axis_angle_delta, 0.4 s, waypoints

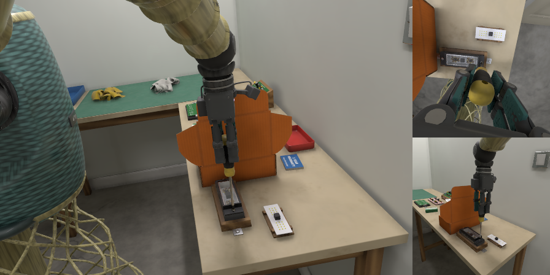R 558 -173 212, 1 0 -100, -22 -98 0, 31. Camera 456 -809 549, 9 90 -42, 98 -15 -12

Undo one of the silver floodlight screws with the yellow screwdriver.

position: -0.1 -0.1 0.8; rotation: 0.49 0.87 0.07 0.7; gripper: 2.1
